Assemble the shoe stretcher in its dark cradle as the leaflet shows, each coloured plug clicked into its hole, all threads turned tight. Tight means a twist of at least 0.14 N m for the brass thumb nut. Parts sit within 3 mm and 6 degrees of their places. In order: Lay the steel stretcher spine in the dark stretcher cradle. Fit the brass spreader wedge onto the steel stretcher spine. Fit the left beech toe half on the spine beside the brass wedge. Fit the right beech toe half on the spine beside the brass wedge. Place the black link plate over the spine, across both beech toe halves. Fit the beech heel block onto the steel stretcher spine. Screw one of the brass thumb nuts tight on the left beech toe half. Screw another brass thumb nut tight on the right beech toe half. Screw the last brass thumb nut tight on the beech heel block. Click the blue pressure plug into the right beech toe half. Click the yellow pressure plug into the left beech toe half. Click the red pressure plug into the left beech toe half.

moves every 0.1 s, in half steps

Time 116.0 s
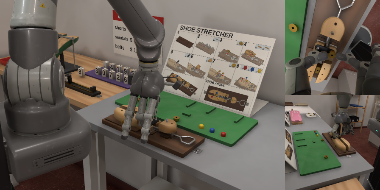C523 R507626490500600500473500404020t500476658i530614665m500519660r470614666e446482471

R501498498500398500500i500507494r500507494
R502500501500398500500i500507494r500508494
R502500501499406502500t500505500i500507494m500496500r500508493
R502500501499444502500t500501500
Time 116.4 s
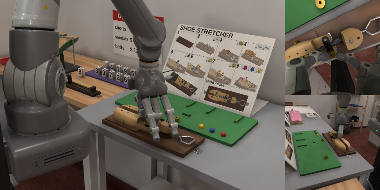C523 R507626490500600500547500412018t500478658i530621659m500519660r470623659e450480465

R498502499500490500500i500503498m500496500
R498502496500542500500t500501499i500501500m500500499r500502498
R497502498500584500500t500503499i500496503m500498498r500501499
R498502499500602500500t500503499i500493506r500499501
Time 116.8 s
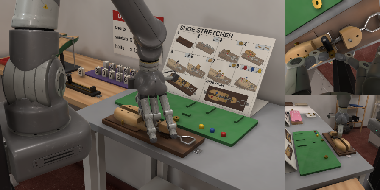C523 R507626490500600500525500403015t500478657i530624657m500516659r470619662e449480466

R498502499500604500500t500504499i500493506m500497499r500498502
R498502499500604500500t500503499i500492506r500498501e473512540
R500502500498604499500i500492506r500498501
R500502500498604499500
